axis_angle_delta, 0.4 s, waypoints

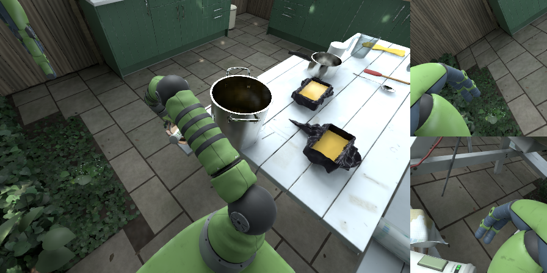R 682 -380 268, 15 3 -99, -86 -49 -15, 100, tips 15 -17 143, 23 99 143, 6 98 144. L 520 -33 897, 0 0 -100, -100 0 0, 118, tips 15 27 141, 23 -110 144, 6 -110 144. Camera 31 -51 1089, 47 -41 -78, -66 -75 0

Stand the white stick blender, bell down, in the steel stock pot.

right position: 1.8 1.3 -10.3; rotation: 0.64 0.77 0.02 0.5; gripper: 10.1; thumb: 0.0 0.0 0.0; index: 0.0 0.0 0.0; middle: 0.0 0.0 0.0
left position: 0.0 0.0 0.0; rotation: -0.64 -0.74 -0.19 0.1
